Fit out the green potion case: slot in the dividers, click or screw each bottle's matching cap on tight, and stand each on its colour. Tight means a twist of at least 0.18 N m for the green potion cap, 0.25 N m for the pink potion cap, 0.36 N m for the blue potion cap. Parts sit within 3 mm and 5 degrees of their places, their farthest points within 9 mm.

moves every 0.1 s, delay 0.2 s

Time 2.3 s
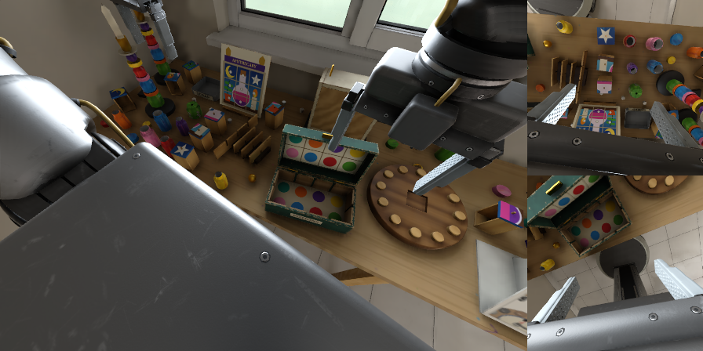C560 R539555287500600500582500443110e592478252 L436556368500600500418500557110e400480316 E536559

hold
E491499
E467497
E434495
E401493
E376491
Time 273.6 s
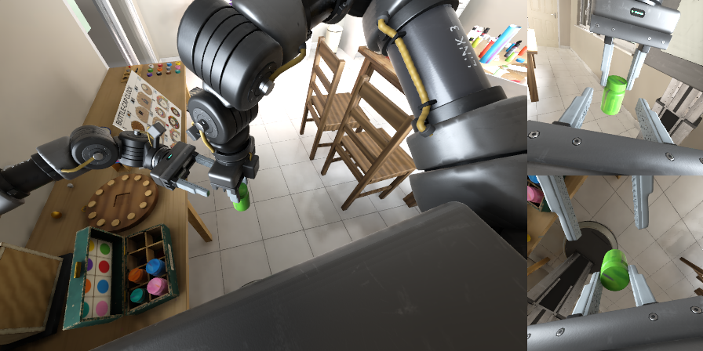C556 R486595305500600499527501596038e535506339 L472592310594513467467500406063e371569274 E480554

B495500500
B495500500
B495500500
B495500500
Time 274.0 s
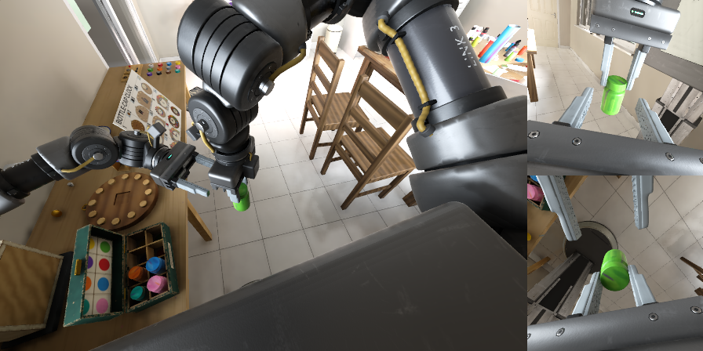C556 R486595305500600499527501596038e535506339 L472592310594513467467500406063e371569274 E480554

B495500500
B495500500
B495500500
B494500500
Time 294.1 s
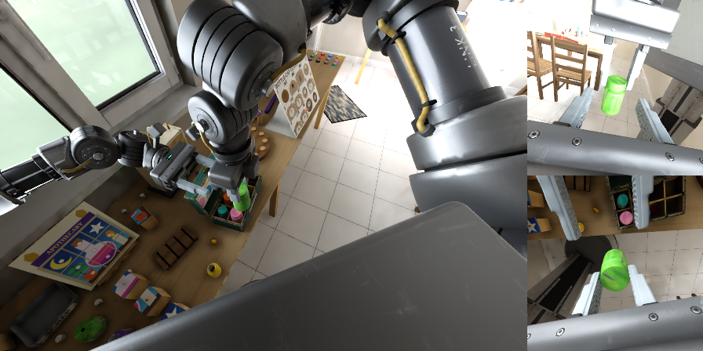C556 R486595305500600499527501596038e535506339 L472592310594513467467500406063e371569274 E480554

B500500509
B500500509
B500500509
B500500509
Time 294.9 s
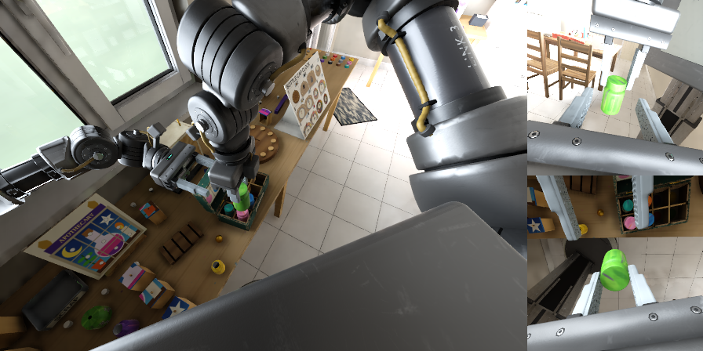C556 R486595305500600499527501596038e535506339 L472592310594513467467500406063e371569274 E480554

B500500508
B500500507
B500500507
B500500507
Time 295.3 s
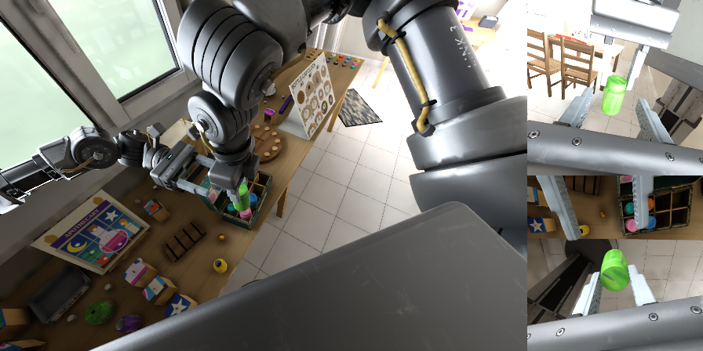C556 R486595305500600499527501596038e535506339 L472592310594513467467500406063e371569274 E480554

B500500506
B500500505
B500500504
B500500504
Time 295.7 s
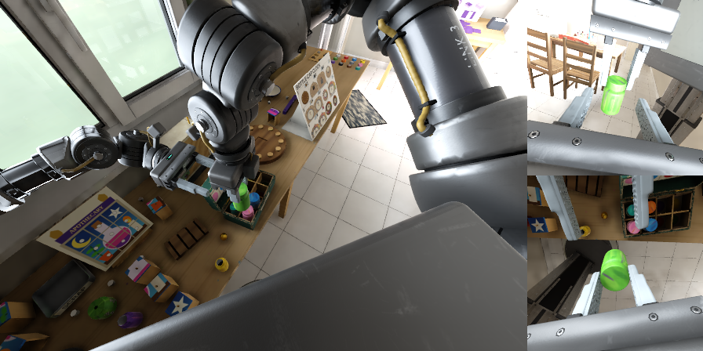C556 R486595305500600499527501596038e535506339 L472592310594513467467500406063e371569274 E480554

B500500504
hold
B500500502
hold
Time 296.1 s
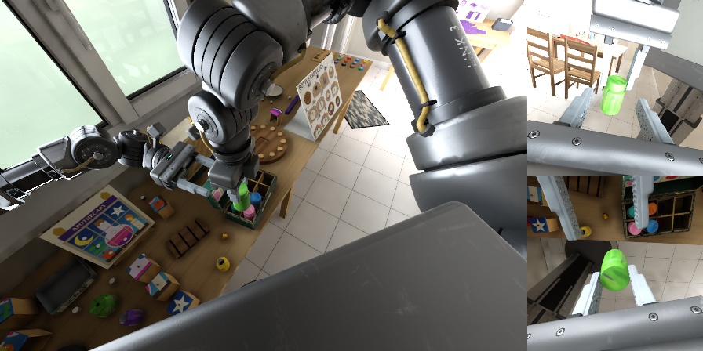C556 R486595305500600499527501596038e535506339 L472592310594513467467500406063e371569274 E480554

hold
B500500503
B500500506
B500500506
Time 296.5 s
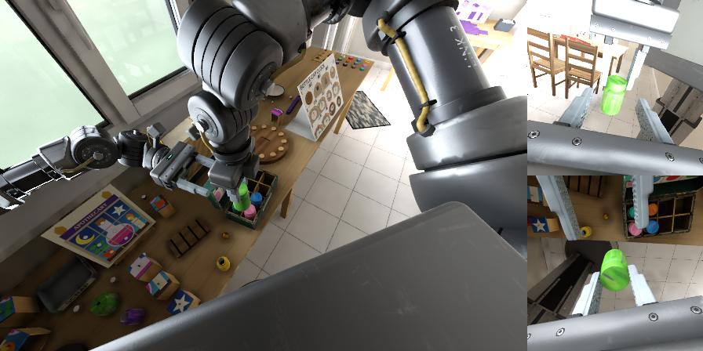C556 R486595305500600499527501596038e535506339 L472592310594513467467500406063e371569274 E480554

hold
hold
hold
R504504507
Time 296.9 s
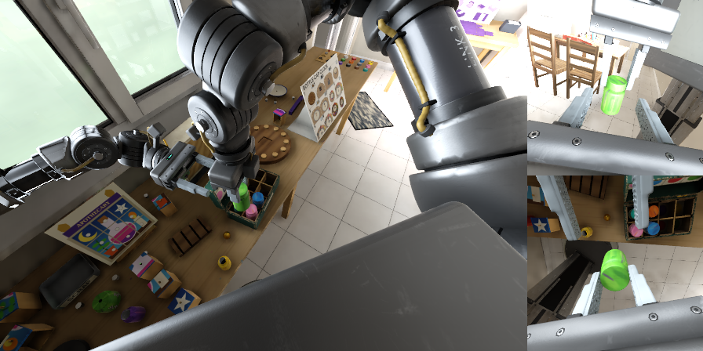C556 R486595305500600499527501596038e535506339 L472592310594513467467500406063e372569274 E480554

R507508516
R511515527500502500500
R515520536500504500500
R518527544500508500500
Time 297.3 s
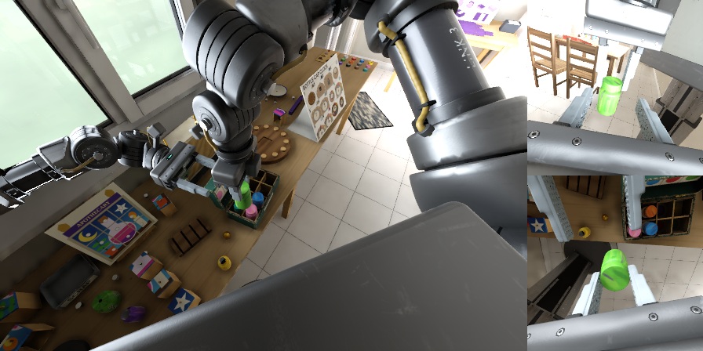C556 R488597308500600499527501596038e537508341 L472592310594513467467500406063e371569274 E480554

R518531548501511500500
R518534549501515500500
R517534549501517500500e525527511
R517535549501519500500e522527509
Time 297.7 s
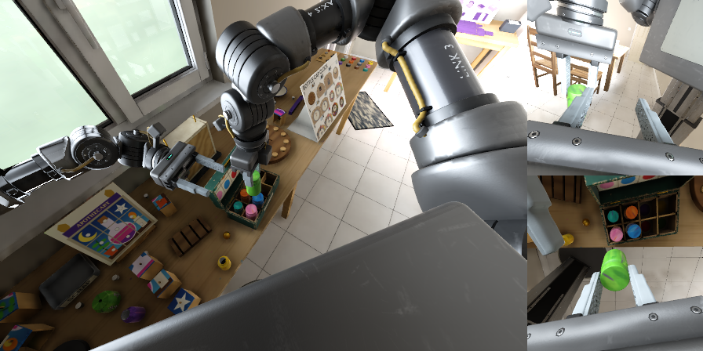C556 R494608327500600498539502592038e550521348 L472592310594513467467499406063e371569274 E480554

R517536549501519500500e518526507
R516537548501519500500
R514537546502518500500
R512536539502516500500
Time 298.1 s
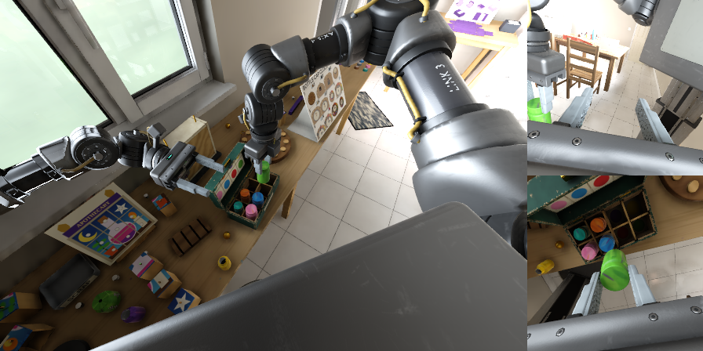C556 R501623347500600499561501579038e558531352 L472592310594513467467500406063e371569274 E480554

R509532531501514500500
R505524521501511501500
R503517514501508500500
R502509507
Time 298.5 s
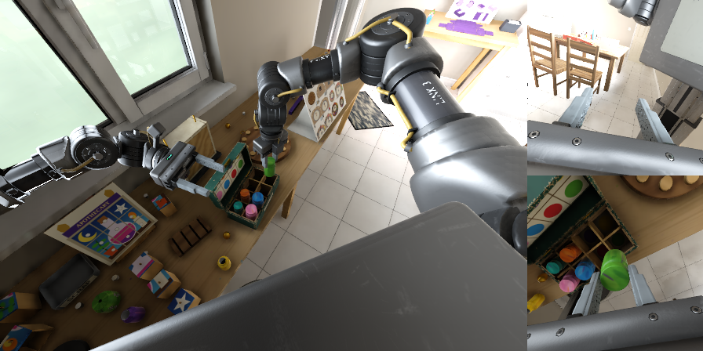C556 R505637362500600500577500564038e559542353 L472592310594513467467499406063e371569274 E480554

hold
hold
hold
hold
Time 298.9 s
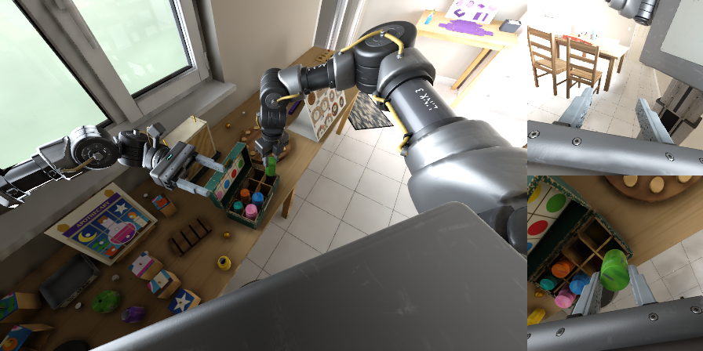C556 R506640364500600501580500560038e559543353 L472592310594513467467500406063e371569274 E480554

hold
R499499499
hold
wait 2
R499509499500500501500
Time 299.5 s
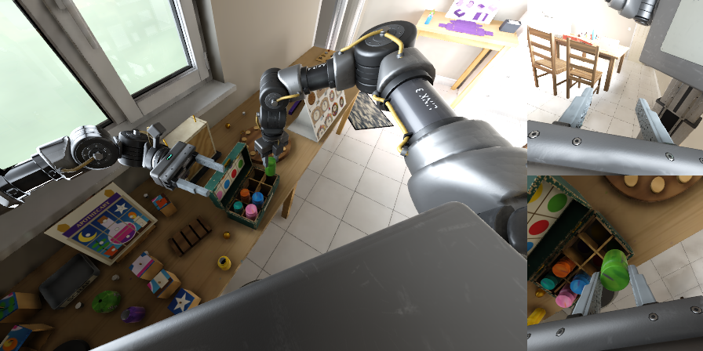C556 R506640364500600501580500560038e559543353 L472592310594513467467500406063e371569274 E480554

R498519498
R498527497
R498529499501500500500e493518500
R499532499e494518499
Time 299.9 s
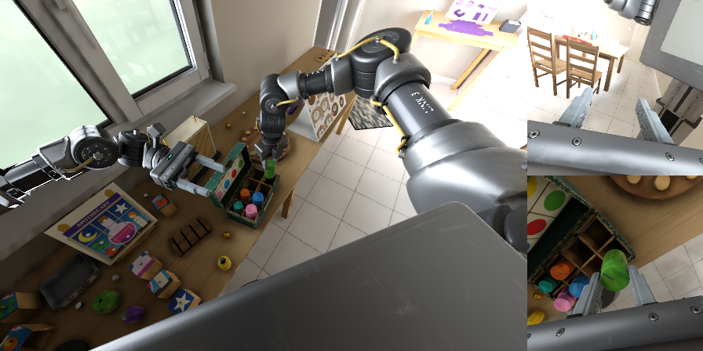C556 R505645364499600500580500560038e559546353 L472592310594513467467500406063e371569274 E480554

R500532499
R500528499
R500523500
R501517500
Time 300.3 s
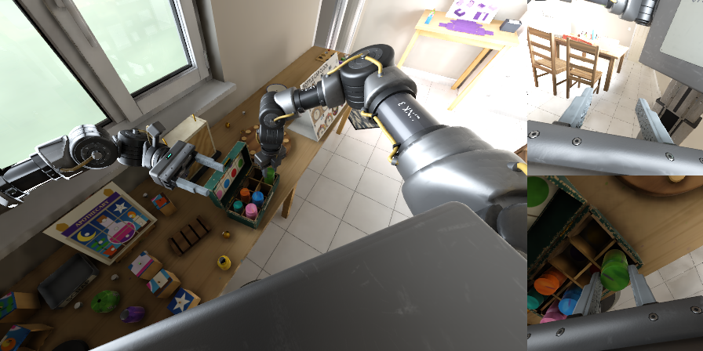C556 R505658363499600501580500560038e556555353 L472591310594513467467499406063e371569274 E480554

R500511500
R499505500
R500502499
R500502499500500501500
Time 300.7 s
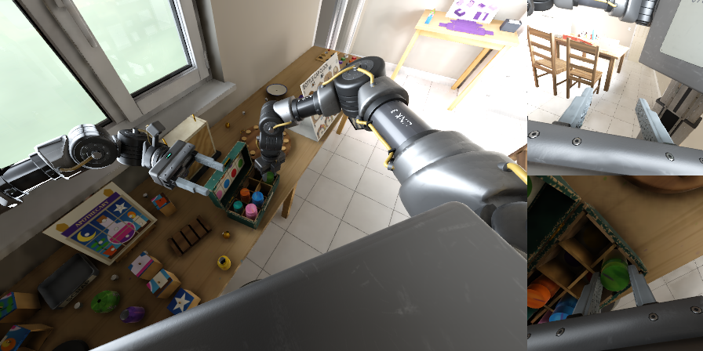C556 R505663363499600501580500560038e555558353 L472591310594513467467499406063e371569274 E480554

hold
hold
R500502499500500500510
R500502499500500500507
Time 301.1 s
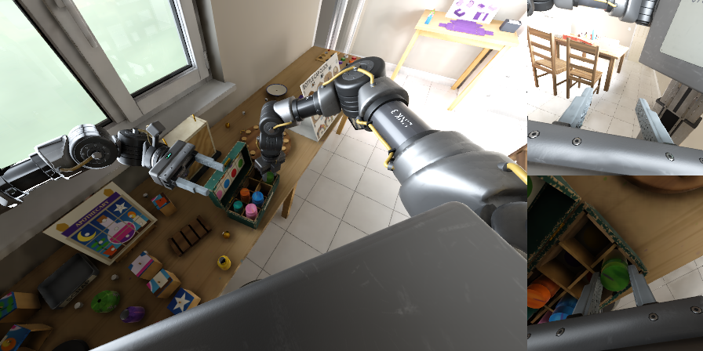C556 R505663364499600501580500560038e555559353 L472591310594513467467500406063e371569274 E480554

hold
hold
R500495500 L500500500501500503500
R500487500 L500500500503500508500
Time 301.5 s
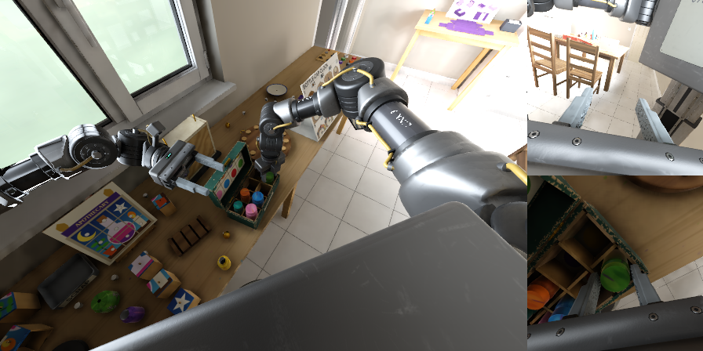C556 R505663363499600501580500560045e555559352 L472591310594513467467499406063e371569274 E480554

R501476499500499500500 L499500500506500515500
R503467497500497500500 L499500500508500522500
R509463492500491500500 L498499500511500529500
R517463483500483500500e523469500 L497499501513500535500
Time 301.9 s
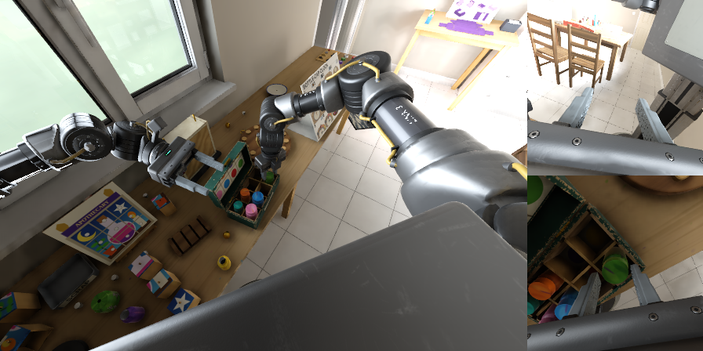C556 R505657363499600502579500561045e556556353 L472591310591527468467500406063e371563275 E480554

R526463475499476499500e528467498 L495499502514500538500
R530462470499471499500e532466496 L494497502515500539500
R532460468500468499500e534467493 L492496502515500539500
R532459467500466500500e535467490 L491495503515500539500
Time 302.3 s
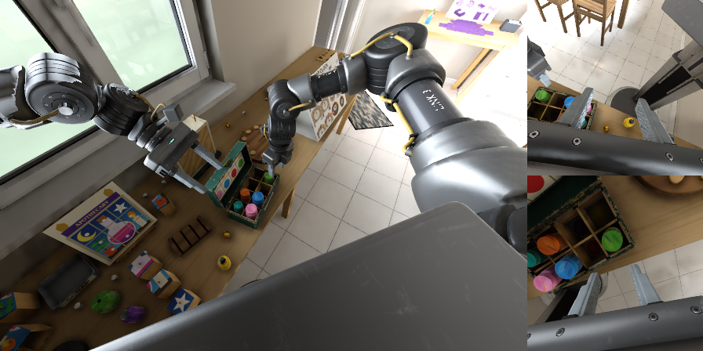C556 R513642356499600501561500579045e565544353 L470591311567571476467499405063e376538281 E480554

R532460467499467499500 L492495503513500536500
R532460468499467499500 L493494503512501531500
R529464471499470499500 L494495502509500524500
R525468474499473499500 L495496502506500517500
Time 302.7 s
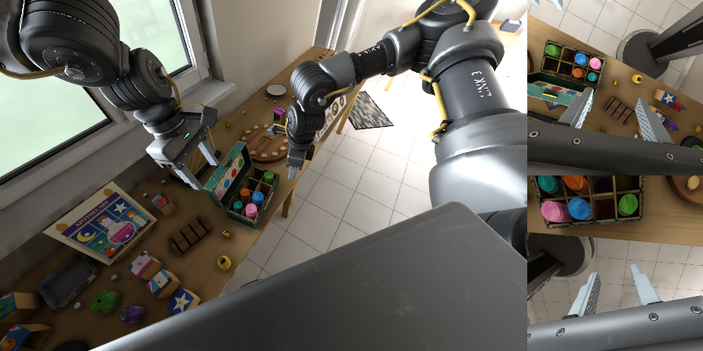C556 R527624342499600501515499599045e582528348 L466589312517598494467500406063e401507287 E480554

R519475479499479499500 L497498501503500510500
R513482486499485499500 L498499500
R507490492499491500500 L499500500501500501500
R503495497 L499500500
